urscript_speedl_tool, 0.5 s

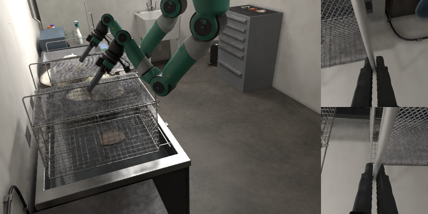R -439 470 1384, -64 72 -27, 33 -7 -94, 6. L -314 472 1020, -62 72 -30, 33 -11 -94, 6. Base. Camera 1686, -3 49 87, 100 6 0

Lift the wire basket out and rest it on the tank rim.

speedl(in_tool([-0.030, -0.017, 0.027, -0.02, 0.00, -0.01]), a=5) # right
rq_move(254) # right
speedl(in_tool([-0.027, -0.016, 0.023, -0.01, 0.01, -0.02]), a=5) # left
rq_move(254) # left
set_base([-0.037, 0.018, -0.009])
